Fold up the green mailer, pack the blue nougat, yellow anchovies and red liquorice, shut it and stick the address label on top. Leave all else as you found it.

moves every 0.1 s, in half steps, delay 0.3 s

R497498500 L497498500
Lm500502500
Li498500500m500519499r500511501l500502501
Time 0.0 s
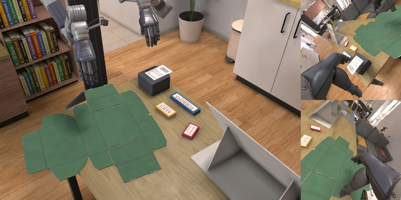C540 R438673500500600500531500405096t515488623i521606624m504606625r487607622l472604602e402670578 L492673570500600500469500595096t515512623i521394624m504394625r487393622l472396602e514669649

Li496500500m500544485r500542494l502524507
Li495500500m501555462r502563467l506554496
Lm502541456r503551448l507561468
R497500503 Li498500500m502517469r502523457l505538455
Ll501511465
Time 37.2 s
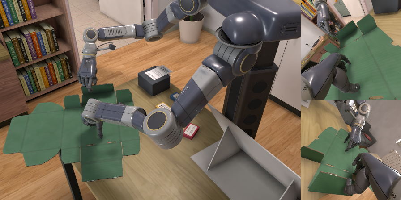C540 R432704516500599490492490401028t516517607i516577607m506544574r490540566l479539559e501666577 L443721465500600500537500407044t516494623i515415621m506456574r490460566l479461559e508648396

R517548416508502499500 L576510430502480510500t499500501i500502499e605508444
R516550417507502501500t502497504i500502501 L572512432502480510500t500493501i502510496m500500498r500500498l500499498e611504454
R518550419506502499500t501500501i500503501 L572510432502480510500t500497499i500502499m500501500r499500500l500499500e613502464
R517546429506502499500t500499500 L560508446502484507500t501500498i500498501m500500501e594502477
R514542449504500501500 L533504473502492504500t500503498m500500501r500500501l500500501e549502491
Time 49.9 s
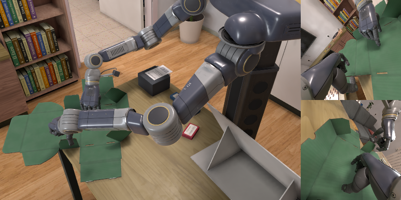C540 R437721488499600499490499400050t515502624i514590626m506544572r490540564l479540558e496669563 L417708445485599502557510418023t517478604i516423607m507457574r490460566l478460559e505641394

Rt500507501i501495501m500500497r500500497l501501498 L491548555t499504501
Rt499506501i500496501r500501498 L492556545t499503500
Rt499505500i500497500m500500499r500501499 L493548531t499502500e493522541
Rt499506500m500500501r500501501 L499526514t499501500e495508519
Rt499507501i500495500 Lt499501500
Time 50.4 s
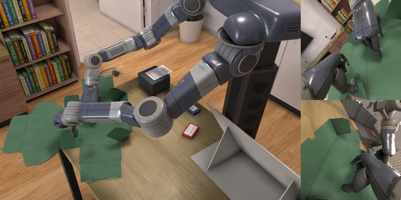C540 R437721488499600499490499400050t516502624i515590626m506544568r490541560l479540555e496669563 L415718461486599502557510418028t518483607i516423607m507457574r490460566l478460559e500645406

Rt499506501i500496501 L500506500t499501500
Rt499505501i500497501l500500501 Lt499501500
Rt500504501i501499501m500500501r500500501l500499501 L507492495
Ri501499500m500500502r500499502l500499502 L524464486t499500499
Rt500506501i501496500 L539440481
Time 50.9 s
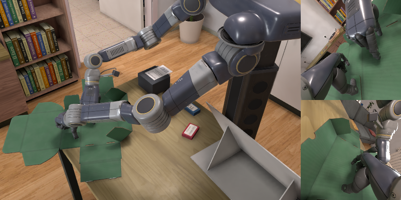C540 R437721488499600499490499400050t516502624i514590625m506544568r490542560l479541554e496669563 L414723465486599503557510418029t517484607i516423607m507457574r490460566l478460559e499648411

Rt499508500i500495500m501500500r500500499l501500500 L548432477e524448421
Rt499507500i500496500m500500499l500501499 L551446464501504498500e531458427
Rt499506501i500498501 L549474434501508496500t501500500e549488434
Rt499505501 L547496412502512494500e561512442
Rt499504501i500498501m500500501r500500501l501499501 L545502405502512494500e564520451
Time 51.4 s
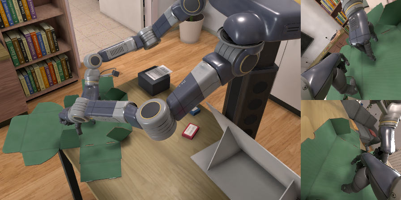C540 R437721488499600499490499400050t516501624i515589625m506544569r490541562l479540556e496669563 L422712461485599503557511418029t516483607i516423607m507457574r490460566l478460559e503640397

Ri500499500m500500502r500500502 L543508403502512494500e559520460
Rt499506501i500497500 L541518407502512494500e553522471
Ri501497500m501500500r499500500 L538532410502512494500e545524480
Ri501498500m500500499r500500499 L537540411502512494500e535524490
Rt500505500 L536544413504512493500e528522497
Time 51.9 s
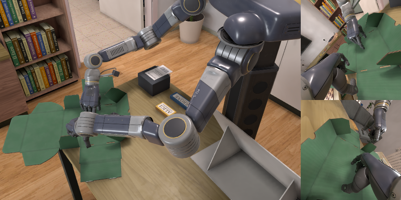C540 R437721488499600499490499400050t516502624i514589626m506544569r490541562l479540556e496669563 L435709439489599505549510414029t516483607i516423607m507457574r490460566l478460559e518642382

Rt499504500i500499500 L536546413502512494500e517518501
Ri500500501m500500501r500500501l500500501 L527538429501508496500e509512502
Rm500500502 L514520465500504497500
Rt499503501r500500502
Rm500500502l500500501
